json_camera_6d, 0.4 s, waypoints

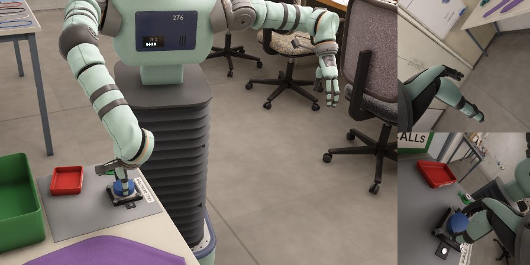R -191 132 1118, -3 86 51, -35 -48 80, 46, tips 13 9 105, 19 68 106, 3 68 105. L 353 -104 1264, -4 86 51, -21 -50 84, 81, tips 13 10 103, 18 -89 104, 3 -89 105. Base. Camera 718, 4 -86 -51
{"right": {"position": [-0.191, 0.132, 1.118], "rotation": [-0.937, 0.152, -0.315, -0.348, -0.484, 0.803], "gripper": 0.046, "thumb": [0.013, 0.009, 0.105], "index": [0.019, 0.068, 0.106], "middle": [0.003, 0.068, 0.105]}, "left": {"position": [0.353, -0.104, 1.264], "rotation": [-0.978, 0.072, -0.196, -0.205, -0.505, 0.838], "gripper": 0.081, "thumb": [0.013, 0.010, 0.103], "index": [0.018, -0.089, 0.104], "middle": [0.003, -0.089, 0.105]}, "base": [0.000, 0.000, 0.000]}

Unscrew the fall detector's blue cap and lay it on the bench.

{"right": {"position": [-0.191, 0.132, 1.117], "rotation": [-0.281, 0.476, -0.833, -0.959, -0.176, 0.223], "gripper": 0.032, "thumb": [0.015, 0.033, 0.101], "index": [0.018, 0.052, 0.103], "middle": [0.003, 0.058, 0.103]}, "left": {"position": [0.353, -0.104, 1.264], "rotation": [-0.978, 0.071, -0.196, -0.205, -0.505, 0.838], "gripper": 0.081, "thumb": [0.013, 0.010, 0.103], "index": [0.018, -0.089, 0.104], "middle": [0.003, -0.089, 0.105]}, "base": [0.000, 0.000, 0.000]}
